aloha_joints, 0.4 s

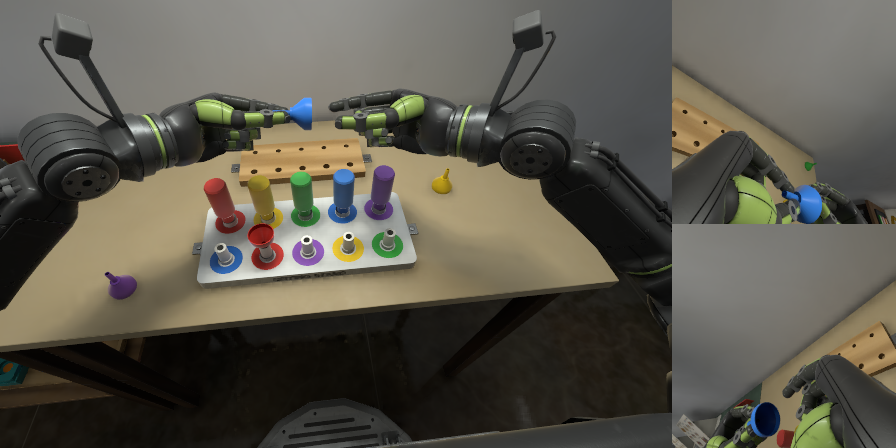R joints 39 49 -32 126 71 -41 107, 453 -53 241, -1 100 0, 94 1 -34, 40, tips 15 9 124, 15 84 125, 6 43 74, -10 40 66, -22 39 60. L joints 45 44 -36 126 61 -48 113, 463 28 237, 2 -100 -9, -94 -5 33, 0, tips 15 -36 124, 16 -54 125, 7 -45 63, -10 -43 56, -22 -42 51. Torso joints 344. Base. Camera 96 -8 484, 60 -6 -80, -10 -99 0
[0.792, 0.769, -0.633, 2.193, 1.073, -0.842, 1.968, 0.00, 0.015, -0.036, 0.124, 0.016, -0.054, 0.125, 0.007, -0.045, 0.063, -0.010, -0.043, 0.056, -0.022, -0.042, 0.051, 0.686, 0.860, -0.550, 2.205, 1.240, -0.715, 1.869, 0.42, 0.015, 0.009, 0.124, 0.015, 0.084, 0.125, 0.006, 0.043, 0.074, -0.010, 0.040, 0.066, -0.022, 0.039, 0.060, 0.344, 0.000, 0.000, 0.000]

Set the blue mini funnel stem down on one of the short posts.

[0.742, 0.725, -0.619, 2.242, 0.973, -0.834, 2.079, 0.00, 0.016, -0.044, 0.122, 0.017, -0.047, 0.123, 0.007, -0.045, 0.063, -0.010, -0.043, 0.056, -0.022, -0.042, 0.052, 0.684, 0.860, -0.548, 2.205, 1.241, -0.713, 1.871, 0.42, 0.015, 0.009, 0.124, 0.015, 0.085, 0.125, 0.006, 0.043, 0.074, -0.010, 0.040, 0.066, -0.021, 0.039, 0.060, 0.344, 0.000, 0.000, 0.000]
